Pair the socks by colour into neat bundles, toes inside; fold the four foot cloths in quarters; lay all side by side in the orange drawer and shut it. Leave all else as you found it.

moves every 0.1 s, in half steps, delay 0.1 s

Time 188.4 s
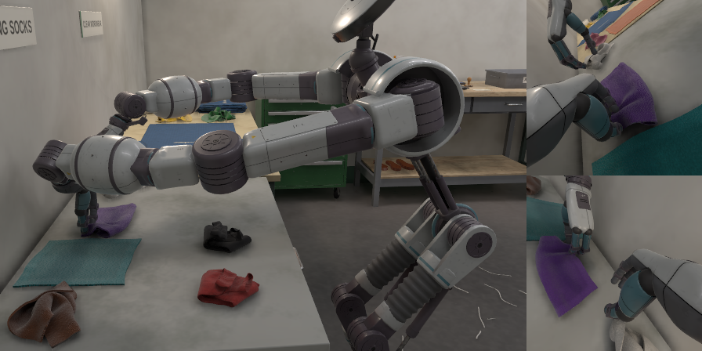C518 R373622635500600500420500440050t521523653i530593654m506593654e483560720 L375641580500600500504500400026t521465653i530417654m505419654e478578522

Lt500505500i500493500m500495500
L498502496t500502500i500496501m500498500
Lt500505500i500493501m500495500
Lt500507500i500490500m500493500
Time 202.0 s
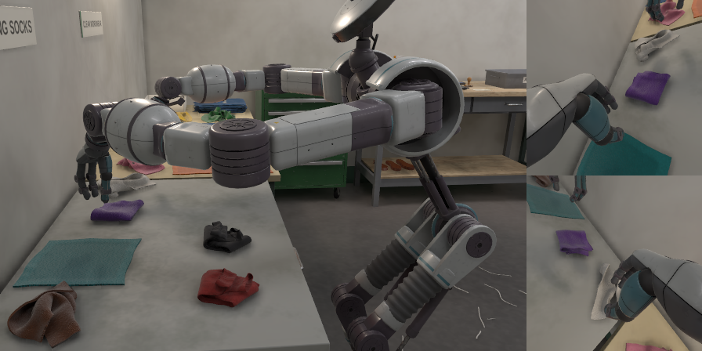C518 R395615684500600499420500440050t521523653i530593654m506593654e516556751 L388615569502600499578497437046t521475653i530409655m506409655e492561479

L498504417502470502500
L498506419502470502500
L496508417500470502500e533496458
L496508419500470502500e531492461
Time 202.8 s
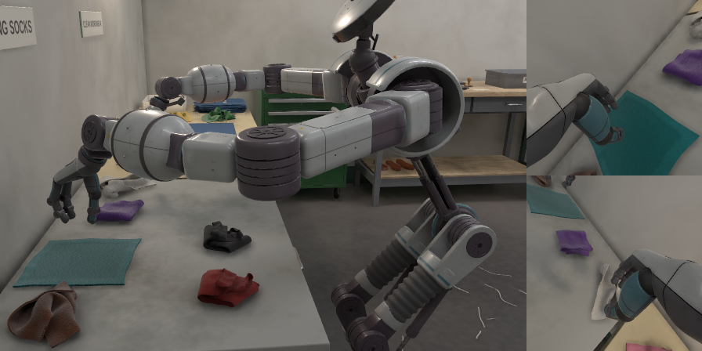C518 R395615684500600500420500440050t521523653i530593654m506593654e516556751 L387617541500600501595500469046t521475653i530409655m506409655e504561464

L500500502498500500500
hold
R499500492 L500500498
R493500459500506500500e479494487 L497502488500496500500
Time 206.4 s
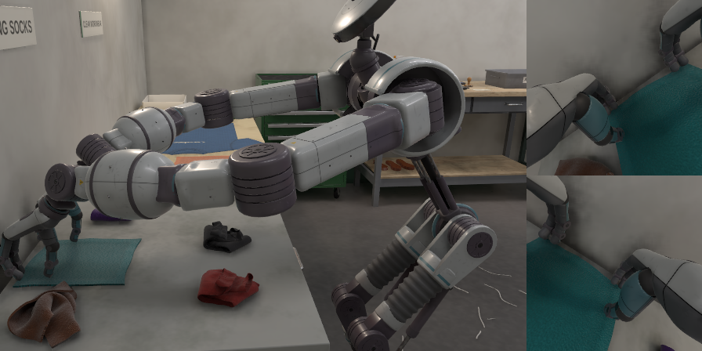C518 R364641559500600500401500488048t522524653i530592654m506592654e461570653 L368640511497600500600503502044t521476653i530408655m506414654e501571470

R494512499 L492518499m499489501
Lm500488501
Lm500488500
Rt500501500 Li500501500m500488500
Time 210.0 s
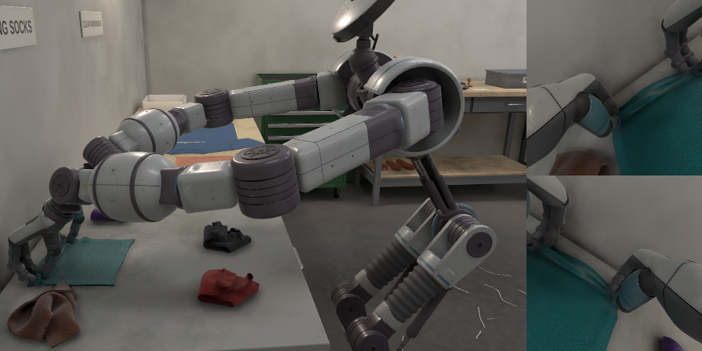C518 R368642560500600500401500488002t521550651i530572654m506572653e462570656 L371642511500600500600500502000t524450650i530428654m506429653e503571467

R504486500500500504500 L502486500500500504500t500489497i500511497
R504476500499500508500m500497500 L504476498499500506500t500490497i499510497m500503499
R506470501499500508500i499493498 L506470501499500508500i499511497m500504499
R508472501499500508500t501507498m500497499 L508472501501500510500t499491497
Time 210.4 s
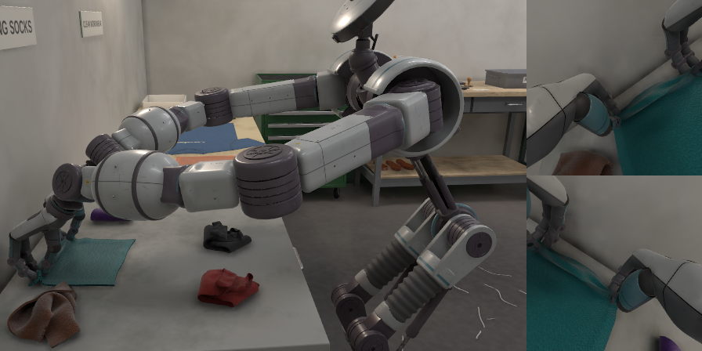C518 R369638560495600499401495488001t521550651i530572654m506571654e461568659 L372638511496600500600504502000t524450651i530428654m506430653e505569465

R510476501499500510500t501508498i500492498 L510476499501500510500i500510497
R512478499499500512500m500497499 L512478499501500512500
R518478500498500514500i500492497e501488526 L516478500500500514500
R526476501498500516500t501509497m500496499e502488531 L524478501500500516500e532496468
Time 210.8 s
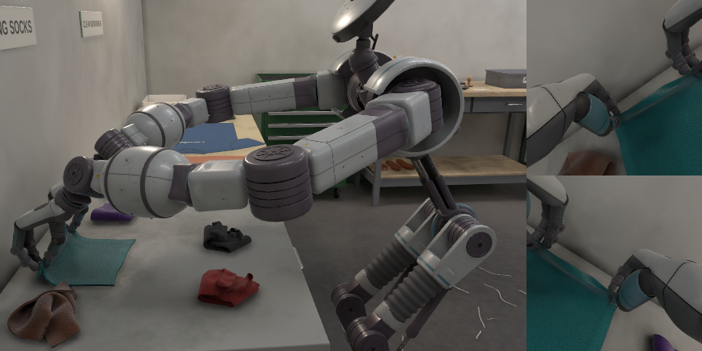C518 R371633560487599498402486488001t522550652i530571654m505570654e462566664 L374633511486599500599514502000t524450651i530429655m506431653e510569459

R532476502498500518500i499491497e504494533 L530478500500500518500
R536478502498500520500e506498535 L536478500500500520500t499491497
R540484501498500520500m501497499 L538486501500500520500
R538490501498500518500 L536492500500500518500
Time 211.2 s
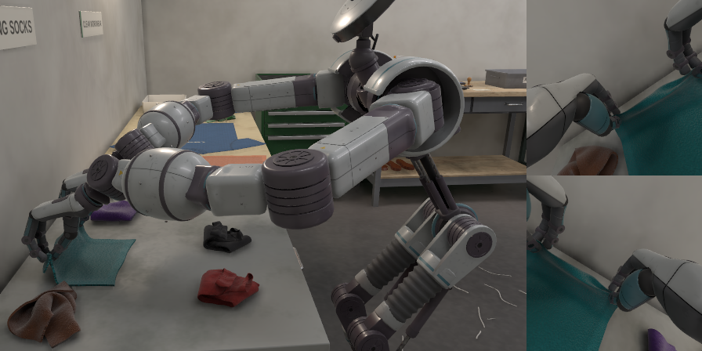C518 R378628560472596496405472489000t521550652i530571655m505570654e463566672 L381628511472596499596528502000t524450651i530429655m506431653e519570451

R536498500498500518500 L534498500500500518500
R534504502500500518500 L532502502500500520500
R534510502500500520500e506516515 L534508502500502520500
R534512502498500520500e506518513 L534512500500502520500
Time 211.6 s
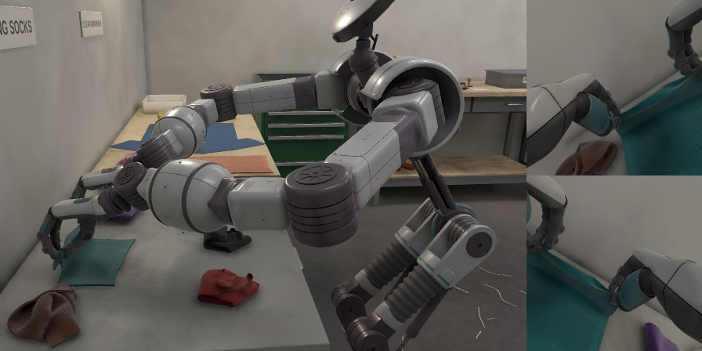C518 R385628560459591495410458489000t521550652i530571655m506570654e464569676 L388627511459591499591541502000t524450651i530429655m506432653e528576446

R534514502498500520500e507524511 L532516500500500520500
R532516502498500518500 L530518500500500518500
R528518501498500516500 L526518501500500516500
R524518501498500514500 L522518501500500514500
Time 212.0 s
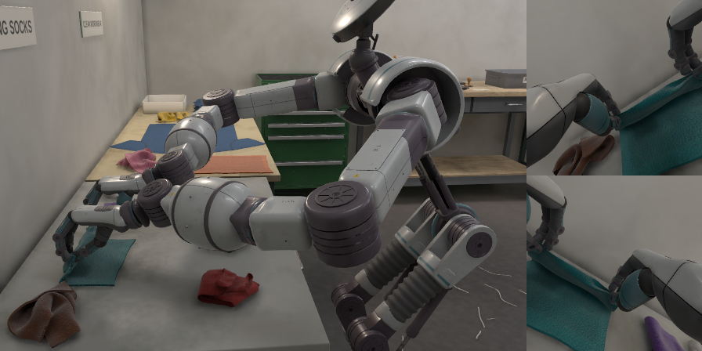C518 R392630561447584493416446490000t521550652i530571655m506570654e466575679 L394630512447585499585553501000t524450651i530429655m506432653e537583443

R524520501499500512500 L522520501500500514500
R520520500501500512500e504518498 L520520500501500512500e523524497
R518520500501500510500e502516496 L518522500501500510500e520520498
R518522500499500508500e504520497 L516524500499500510500
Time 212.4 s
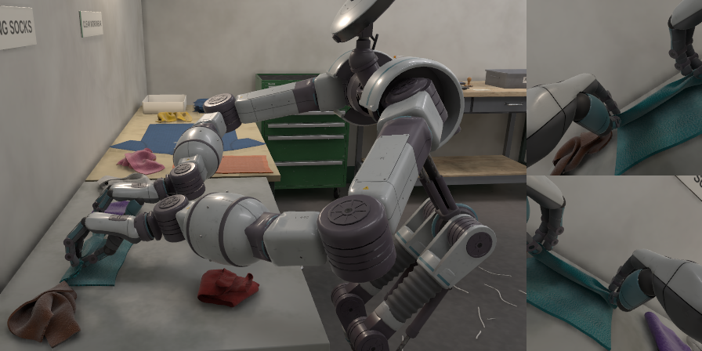C518 R396634561440579493421439490000t521550651i530571655m506570654e467579679 L398634512439579499579561502000t524450651i530429655m506432653e542589442

R516526500499500508500m500496498e506522501 L516526500499500508500
R512520499499500506500e504516498 L510518501499500506500
Re502506500 L504508500
hold
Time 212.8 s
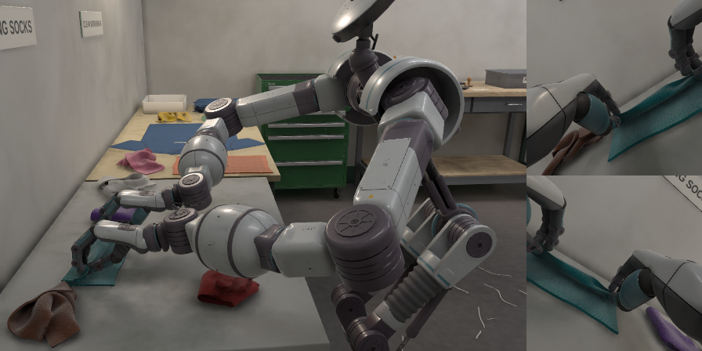C518 R399638561437577492424436490000t521550651i530571655m506570654e468583679 L400637512436577499577564501000t524450651i530429655m506432653e545592443

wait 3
R500502500t501506498i500493497m500497499 L500502500t499494498i499508497
R502504500t501505499i500494498m500498499 L502504498t499496499m500501500
Rt501503499i500495498m500499499 L504504498t499498500i500505498m501500500
R502502500t500497501i500499500m500501500 Lt498503501i500501499m500497501
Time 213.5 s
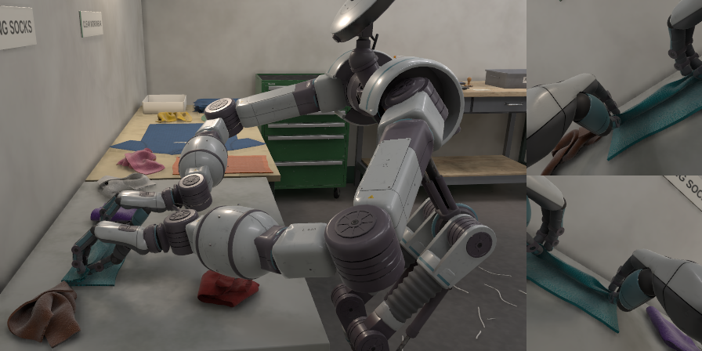C518 R399638561437577492424436490000t522550652i530571654m506570654e468583679 L400638512436577499577564501000t523450652i529429655m506432653e545592442

R502502502t500492501i500503500m500505500 L502502500t498508501i500497500m500494501
R502502502t500492501i500504500 Lt499508501i500496500m500494501
Rt500493501m500504501
Rt500497501
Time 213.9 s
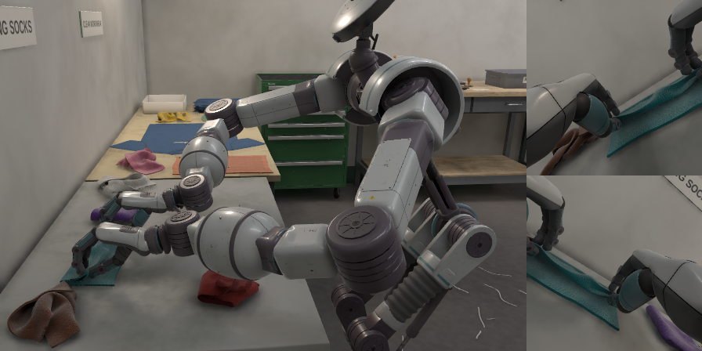C518 R399638561437577492424436490011t521542653i530574654m506574654e468583679 L401639512436577499577564501012t521458653i530426654m506426655e545593442

Rt500497500i500503500m500503500 Lt500503500i500497500m500497500
Rt500499500i500502500m500502500 L500498500500500498500t500502500i500498500m500498500
R502498500500500498500t500496500i500504500m500504500 Lt500504500i500496500m500496500
R502498500500500496500t500498500i500502500m500501500 L500498500500500496500t500502500i500498500m500498500
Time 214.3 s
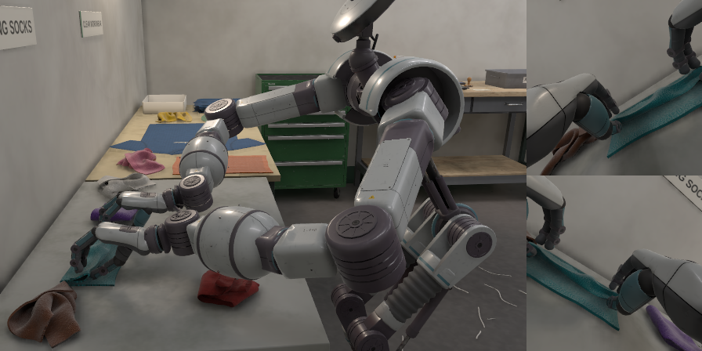C518 R399638561437577492423437490018t521539653i530577654m506577654e468583679 L401638512436577499577564501018t521461653i530423654m506423655e545592442

R500498500500500496500t500495500i500504500m500504500 L502500500501500494500t500505500i500496500m500496500
R500498500501500494500t500499500i500501500m500501500 L500496500501500494500t500502500i500498500m500499500
R500496500501500494500t500496500i500504500m500504500 L500496500501500494500t500504500i500496500m500496500
R500496500501500494500t500499500i500502500m500502500 L500496500499500494500t500501500i500498500m500498500
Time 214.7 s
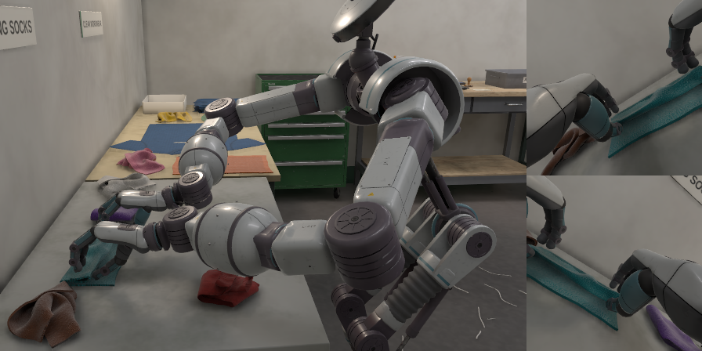C518 R399638561440580492421440490025t521535653i530580654m506580654e468582679 L401638512440580499580560502025t521465653i530419654m506419655e544590442

R500498500501500494500t500495500i500505500m500505500 L500496500499500494500t500505500i500496500m500495500
R500496500501500492500t500499500i500501500m500501500 L502496500501500494500t500502500i500499500m500499500
R506496501501500492500t500496500i500504500m500504500e496486502 L506496501501500492500t500504500i500497500m500497500
R514496502501500492500t500499500i500501500m500501500 L514498500499500490500t500501500m500499500
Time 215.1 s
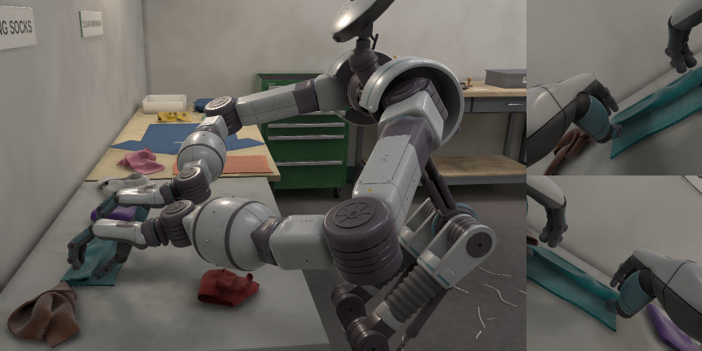C518 R400637561444583493418444490032t521532653i530584654m506584654e467580679 L402637512444583499583556502032t521468653i530416654m506416655e543588441

R522496503501500490500t500497500i500503500m500503500 L522496501499500488500t500503500i500497500m500497500
R526494503501500488500i500501500m500501500 L526494501501500488500t500502500
R530494504502500486500t500497500i500502500m500502500 L530494502502500486500t500502500i500498500m500498500
R532494504502500484500e499486506 L532494500500500486500t500502500e505468489
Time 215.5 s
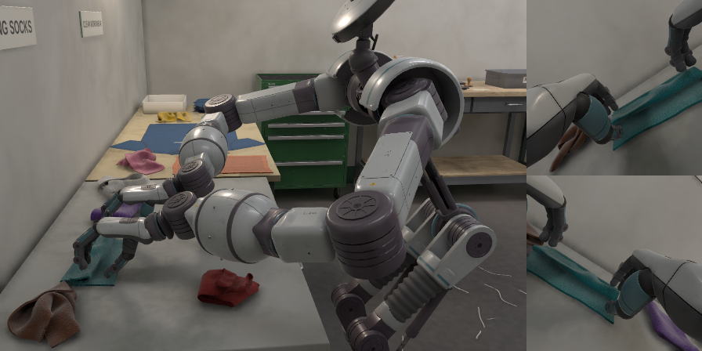C518 R406637562451587494414451489037t521529653i530587654m506587655e468579681 L408637512451587499587549502037t521471653i530413654m506413655e545583439

R528496503502500484500i500502500m500502500e498482504 L528492499500500486500i500499500m500499500
R524494503502500484500 L524494501500500484500
R516492502502500484500 L516492500500500482500
R508484501502500484500 L508484501500500484500
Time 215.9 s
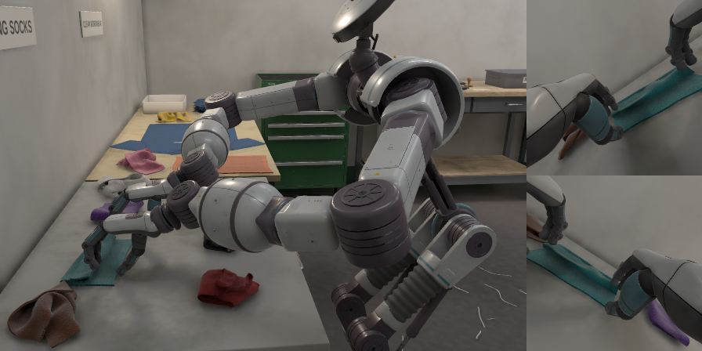C518 R411636562462592495409461488040t521528653i530588654m506588655e467576682 L413635512461592499592539502040t521472653i530412654m506412655e545577438

R504472500502500482500 L504472500500500482500
R502462500502500482500 L500460500500500482500
R498456500502500482500e492462497 L498454500500500482500
R498458500502500484500e492462497 L500458500500500484500
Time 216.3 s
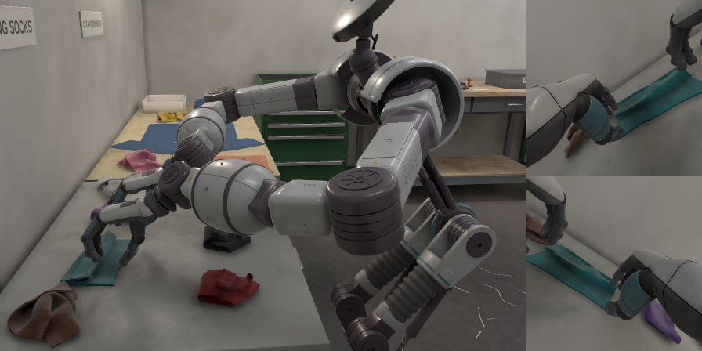C518 R412629563474596496404474488040t521528653i530588654m506588655e466570683 L414628512473596499596527502040t521472653i530412654m506412655e542571438

R500464500502500486500 L498468500502502486500
R502474504501500490500t501499500 L496482500501504488500i500499500m500499500
R503482512501498492500 L494490497499508490500
R501484522501498494500m500501500 L494492499499512492500t501501500
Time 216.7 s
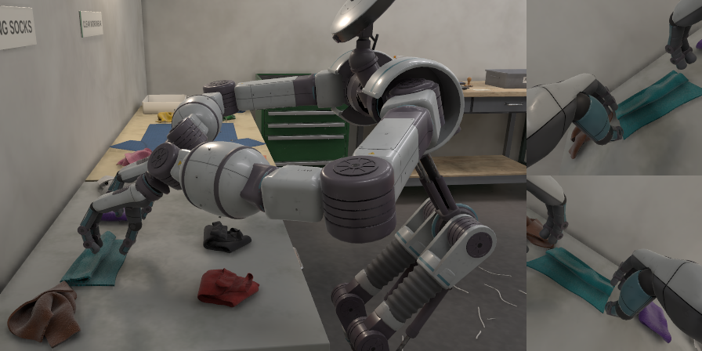C518 R413623564482598497403481487040t521528653i530588654m506588655e466565684 L414624512482598500598518499040t521472653i530411654m506411655e539567438

R500484534500498496500t500499500 L492492499501518494500e496482500
R501486540500496496500t500499500i500501500 L488494499501524494500t500502500i500499500m500499499e496482500
R502488547500494496500 L486494496499528494500e494484501
R499490554502494496500t500498500i500502500m500501500 L486496498498532496500i500499500m500498500e494486501
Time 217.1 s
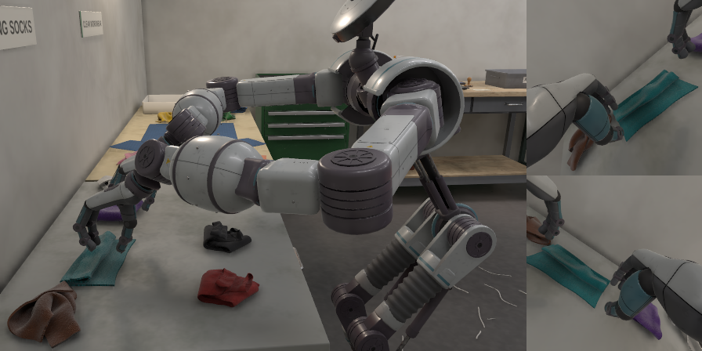C518 R414619572484599497403484484042t521527653i530589654m505589655e468563692 L412622512487599502597513482043t521474653i530411654m506411654e538564438

R499490558500494496500 L484496498500536496500i500499500
R499492560500494496500m500501500e527486564 L484498496500536496500t500501500i500499500
R498492564500492496500e529484562 L482496496498536496500
R498492564500492496500t500499500m500501500e531486560 L484496496498538496500i500499500
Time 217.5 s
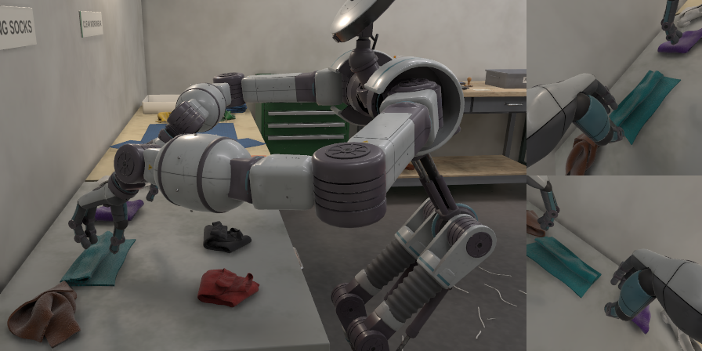C518 R413618585487599497403487479045t521526653i530591654m505590655e474560705 L409621511491599504590510457045t521474653i530410654m506409654e535562440

R496494564500494496500e531490556 L486498498498538496500
R495494560500494496500e532488554 L486500498498536496500
R495496558500494496500 L488502499498532496500
R493496556500494496500 L488500501498530498500
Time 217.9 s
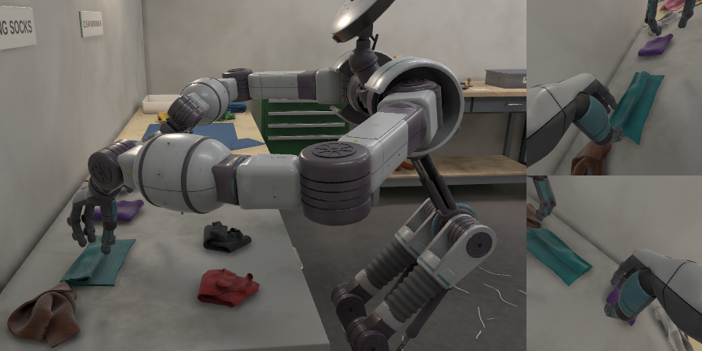C518 R413616598489599497404489475046t521525653i530591654m505591655e481558717 L406621511495600505575507434045t521475653i530409655m506409654e529563443

R494498554 L490500501498530498500
R492496553500496498500 L492502501498530498500
R492498553500494498500e530490538 L492504501496528498500
R491498555500494498500e530488536 L492506503496528498500
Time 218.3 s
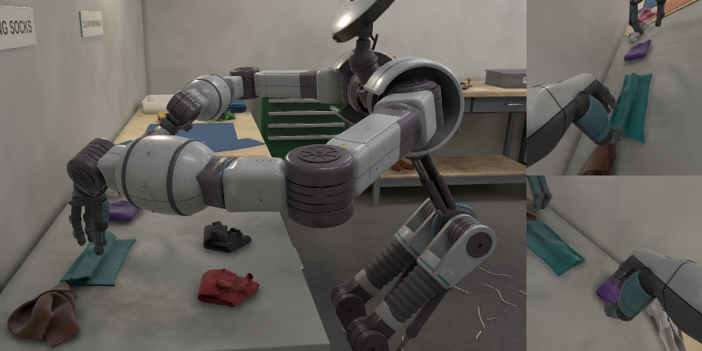C518 R411616610491600497405491471046t521525653i530591654m505591655e487557726 L404622511497600504559505419045t521475653i530409655m506409654e523566447

R493498556500496496500e532488538 L489506505496528498500
R493496558500496496500 L491508505498528498500
R493498558502494498500 L491508505498528498500
R493500558502494498500 L491508507496528498500e466502530
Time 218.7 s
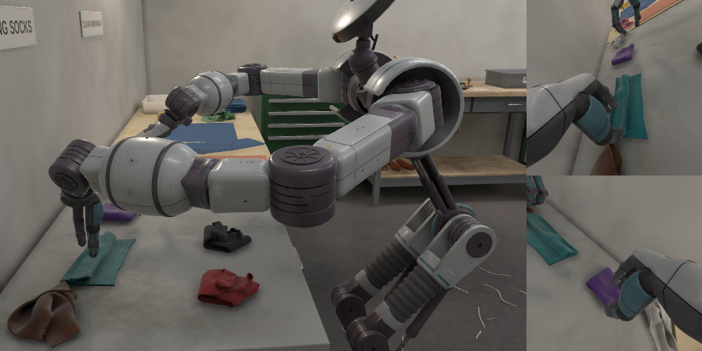C518 R410615622493600498406493467046t521525653i530591654m505591655e494555733 L402623512499600503540503409045t521475653i530409655m506409654e517568453

R491500559500496498500 L491508507496528500500e464496530
R491498561500496498500 L493508507498530500500
R493500560500496498500 L493512507498530500500
R493500556500496498500 L493512507496526498500
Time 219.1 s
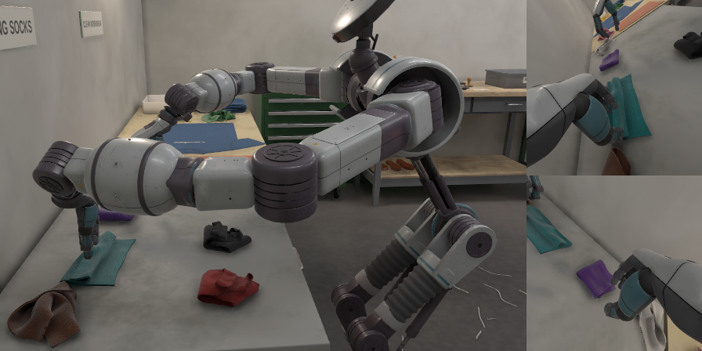C518 R408615635495600498407494464046t521525653i530591654m505591655e502554740 L401625513499600501519501402045t521475653i530409655m506409654e509568460

R496500536 L495508505498516498500
hold
hold
hold
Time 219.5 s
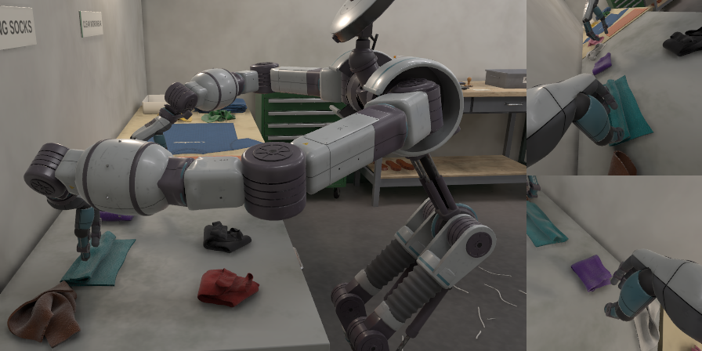C518 R407615640495600498407495463046t521525653i530591654m505591655e504554743 L400626514500600501512501401045t521475653i530409655m506409654e507569463

hold
hold
R498500502
R498500502
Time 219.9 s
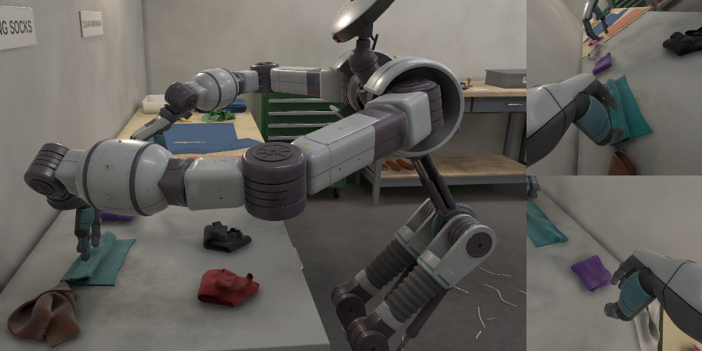C518 R407615640495600498407495463046t521525653i530591654m505591655e504554742 L400626514500600501512500401045t521475653i530409655m506409654e507569463

L500500500
hold
hold
L493500511500502500500t500504500i500497500m500496500
L487500521t500502500i500498500m500498500
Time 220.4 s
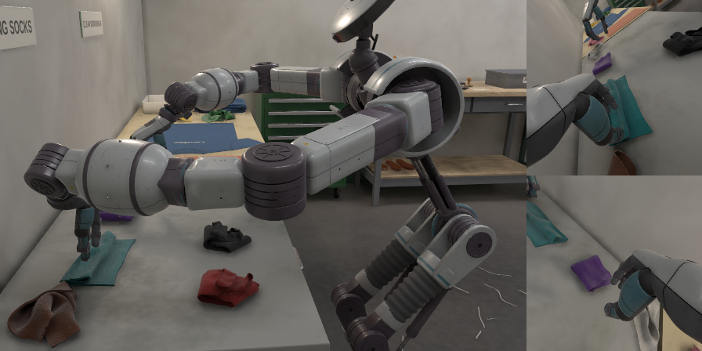C518 R407615640495600498407495463046t521525653i530591654m505591655e504554742 L400626515500600501512501401047t521475653i530408655m506408655e506569463

L485502526500504500500t500505500i500495500m500495500
L485502522t500502500i500499500m500499500
L485502520500502500500t500505500i500496500m500496500
L485502520500502500500t500501500i500499500m500499500
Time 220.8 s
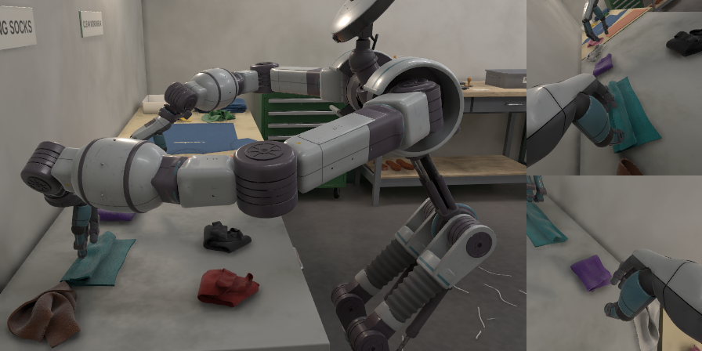C518 R407615640495600498407495463046t521525653i530591654m505591655e504554742 L396626520500600501510501400054t521479653i530405655m506405655e502570468

L485504520500504500500t500504500i500496500m500496500e485496520
L485504520t501501500i500499500m500499500e483496520
L485504520502502502500t501504500i500496500m500496500e486498516
L486506518502502502500t500501500i500499500m500499500e486502518
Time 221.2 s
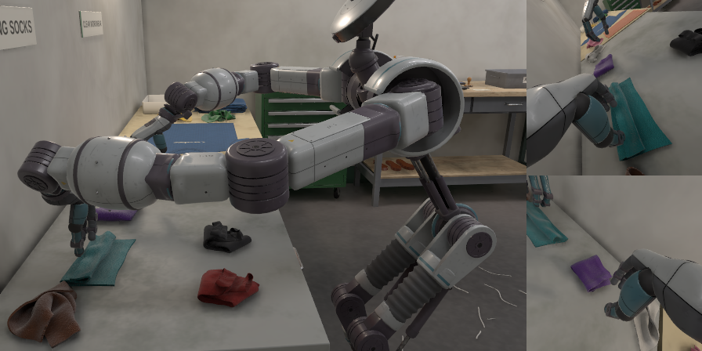C518 R407615640495600498407495463046t521525653i530591654m505591655e504554742 L393627524500600501508501400060t521482653i530402655m506402655e498569472

L486506518t500504500i500496500m500496500
L486506518500502500500t500501500i500499500m500499500
L486506516t500504500i500496500m500496500
L486506516500502500500t500501500i500499500m500499500
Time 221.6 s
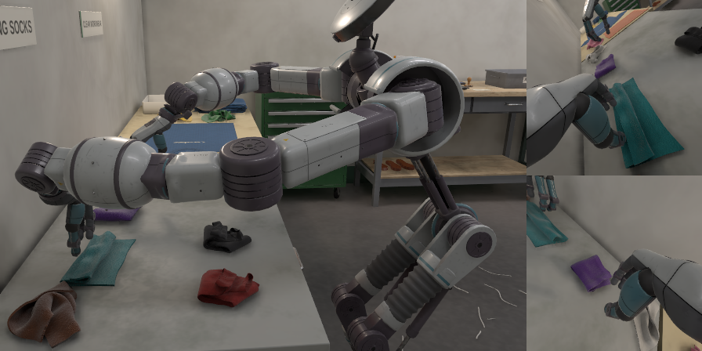C518 R407615640495600498407495463046t521525653i530591654m505591655e504554742 L390629528500600502506502400066t521485653i530399655m506399655e495570477

L486508514t500504500i500496500m500496500
L488508515t500501500i500499500m500499500
L488510513t500504500i500496500m500496500
L486510512t500501500i500499500m500499500
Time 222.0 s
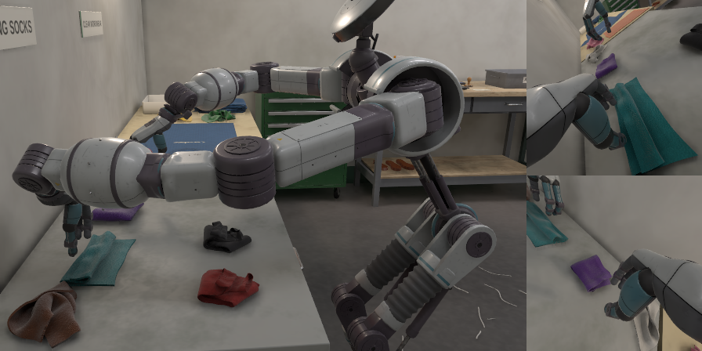C518 R407615640495600498407495463046t521525653i530591654m505591655e504554742 L387630531500600502506502400072t521488653i530396655m506396655e492571481

L486514514t500504500i500496500m500496500
L486518514t500501500i500499500m500499500
L485528510t500504500i500496500m500496500
L484532512t500501500i500499500m500499500
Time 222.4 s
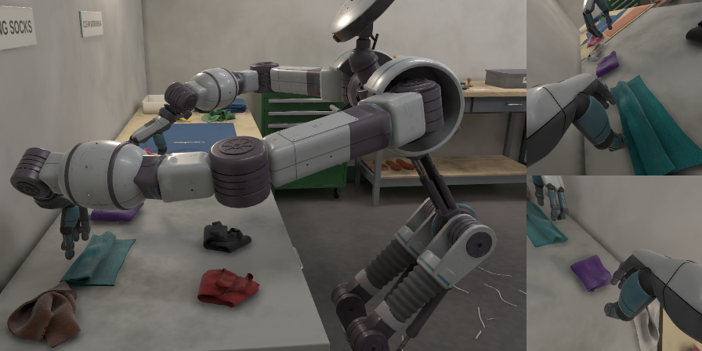C518 R407615640495600498407495463046t521525653i530591654m505591655e504554742 L384635534500600502506502400078t521491653i530393655m506393655e489572487

L487532510t500505500i500496500m500496500
L489524509t500507500i500494500m500494500
L496514503t500510500i500491500m500491500
L502506502t500511500i500490500m500490500
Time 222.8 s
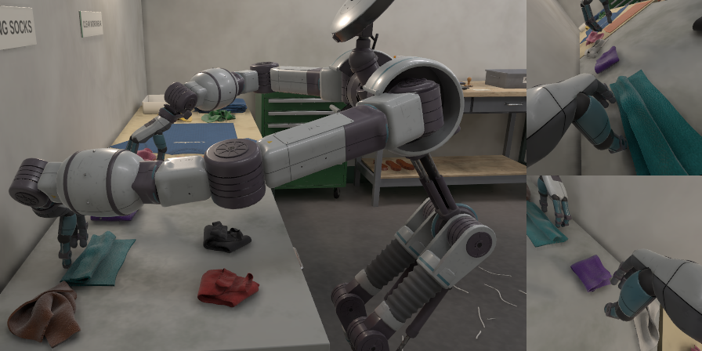C518 R407615640495600498407495463046t521525653i530591654m505591655e504554742 L382640536500600502506502400092t521498653i530386655m505386655e487575492

L506502499t500509500i500491500m500491500
L512500499
L516500502e511496475
L520500500
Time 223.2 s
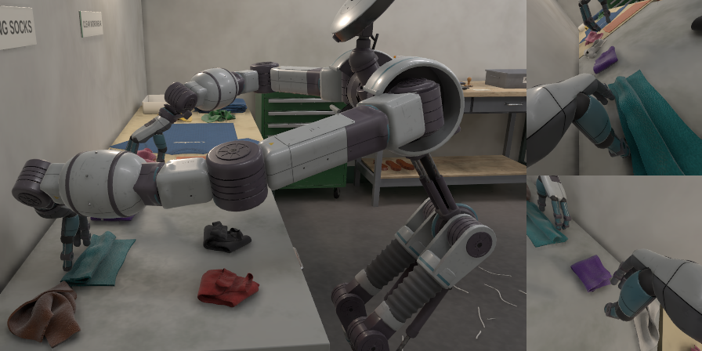C518 R407615640495600498407495463046t521525653i530591654m505591655e504554742 L384640536500600501506501400109t521507653i530377655m505377655e489575488

L522500501t501501500
L524500501i499500500
L528500501
L530500500
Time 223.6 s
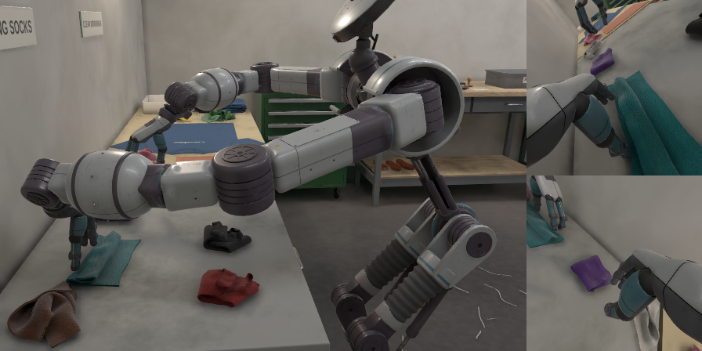C518 R407615640495600498407495463046t521525653i530591654m505591655e504554742 L390640536500600501506501400110t521507653i530377655m505377655e493575481

L532500500
L532500502
L532500504
L532500502e522498470
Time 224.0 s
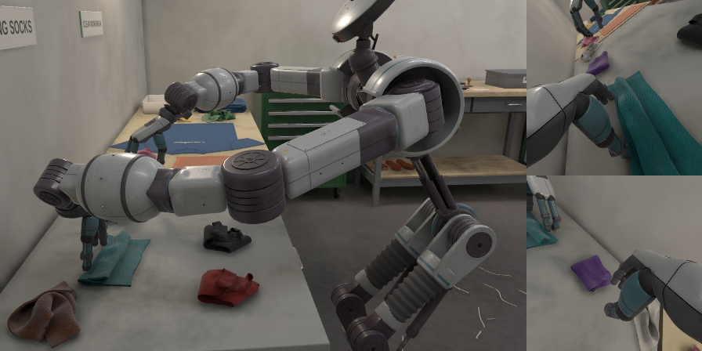C518 R407615640495600498407495463046t521525653i530591654m505591655e504554742 L396640536500600501506501400110t521507653i529377655m505377655e498576474

L532500502e519496472
L532500500
L532502502
L530502502
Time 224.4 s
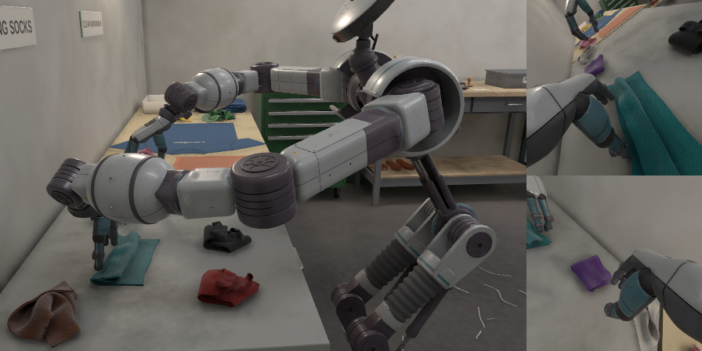C518 R407615640495600498407495463046t521525653i530591654m505591655e504554742 L403640537500600501506501400110t521507653i529377655m505377655e503576468

L526500503
L524500501
L522500501
L518500500
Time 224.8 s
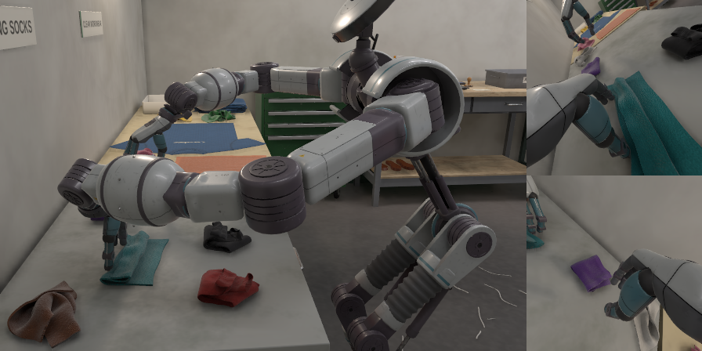C518 R407615640495600498407495463046t521525653i530591654m505591655e504554742 L409640537500600501506501400110t521507653i529377655m505377655e507577464

L514498502
L512494503
L510484501e503488492
L508476501e501482492
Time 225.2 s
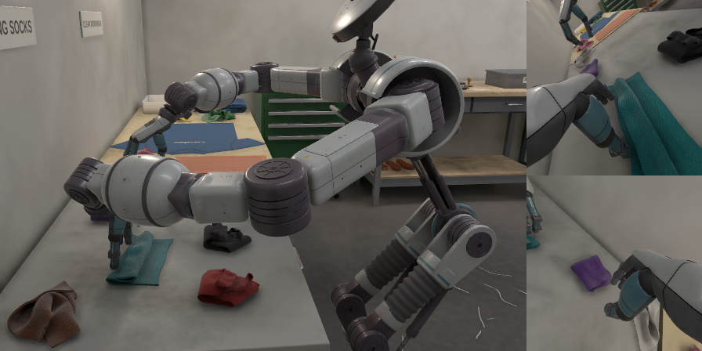C518 R407615640495600498407495463046t521525653i530591654m505591655e504554742 L412639537500600502506502400110t521508653i529377655m505377655e509576462

L506468501
L506468501
L502478500
hold
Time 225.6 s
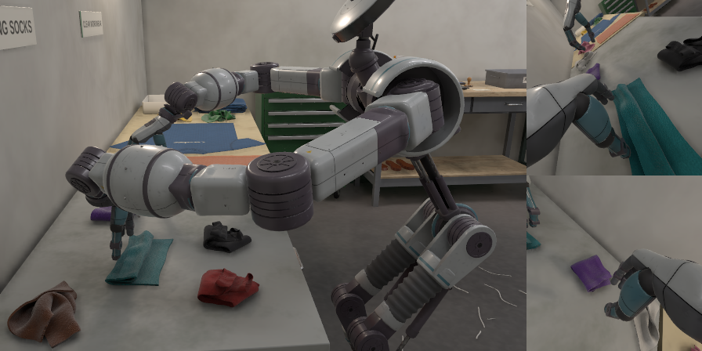C518 R407615640495600498407495463046t521525653i530591654m505591655e504554742 L413632537500600502506502400110t522508653i529377655m505377655e509573461

hold
R503504476 L501496492500488500500t500497500i501501500m500501500
R508508453500502500500i500501500e473498477 L504492484500474500500t500497501
R511508441500504500500 L507490479502468500500t500489502i500506501m500504500
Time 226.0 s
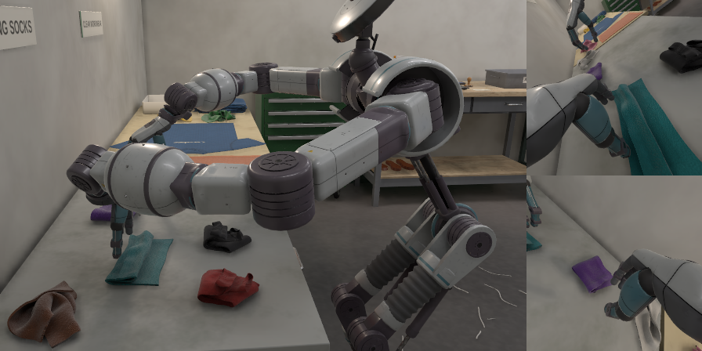C518 R408616635495600498407495464046t521525653i530591654m505591655e501555740 L413632536500600501515501401107t522505653i530378655m505378655e512572458

R509506441500506500500 L507490479502468500500t500498500i500502500m500502500
R509512443 L506492481502470500500t500498499i500503500m500505500
R509512445502504500500t500499500m500501500 L504494484502470502500i500502499m500505500
R509512445500506500500e464504463 L504496484500470502500t500498500i500503500e532484472
